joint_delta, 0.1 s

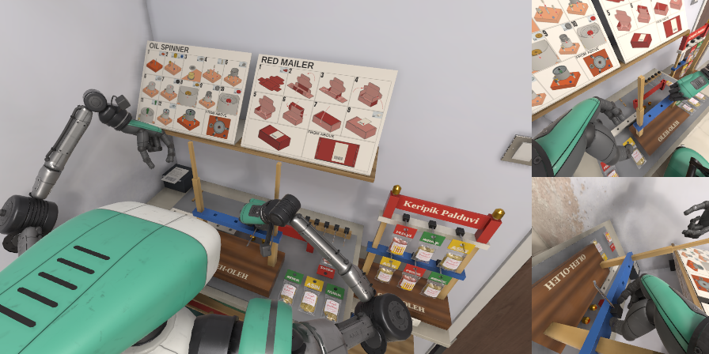R joints 59 56 -32 133 74 -77 -23, 451 -128 213, 48 -10 -87, 24 97 2, 16, tips 15 24 124, 15 67 126, 7 43 71, -10 41 65, -21 39 58. L joints 104 45 -49 83 104 -100 25, 493 164 396, -30 -30 -91, -85 51 12, 44, tips 15 -17 125, 23 -77 126, 6 -76 126, -10 -40 66, -21 -39 60. Torso joints 230. Base. Camera -146 -213 841, 80 8 -59, 12 -99 3

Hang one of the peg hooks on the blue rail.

R499501500500500501500499t502500501i500500500m499500502r500499501l500501501 L500500500500500500500499t500500500i500500500m500500500r500500500l500500500 B500500500
